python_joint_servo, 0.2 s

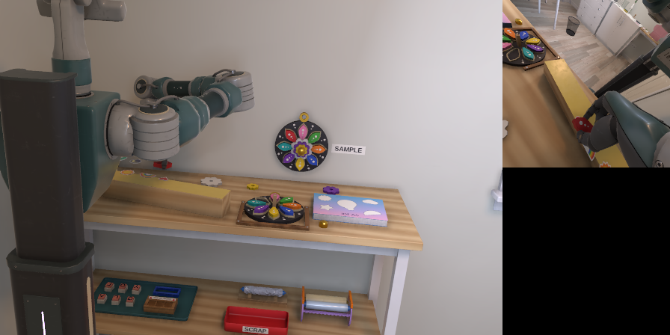R joints 97 26 -101 90 -67 106 48, 478 -80 111, 17 -4 -99, -94 -32 -14, 12, tips 15 28 124, 15 66 125, 6 45 64, -10 42 58, -22 41 52. Torso joints 629. Base. Camera -943 -445 639, 94 7 -34, 9 -99 5
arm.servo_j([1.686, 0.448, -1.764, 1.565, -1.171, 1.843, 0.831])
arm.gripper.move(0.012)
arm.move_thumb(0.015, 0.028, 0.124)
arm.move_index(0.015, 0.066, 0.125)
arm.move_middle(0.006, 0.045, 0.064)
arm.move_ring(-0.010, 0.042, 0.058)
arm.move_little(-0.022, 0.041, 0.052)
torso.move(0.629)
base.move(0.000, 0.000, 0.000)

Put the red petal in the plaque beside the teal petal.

arm.servo_j([1.809, 0.480, -1.925, 1.643, -1.175, 1.783, 0.648])
arm.gripper.move(0.000)
arm.move_thumb(0.016, 0.036, 0.122)
arm.move_index(0.016, 0.059, 0.124)
arm.move_middle(0.006, 0.045, 0.065)
arm.move_little(-0.021, 0.041, 0.052)
torso.move(0.630)
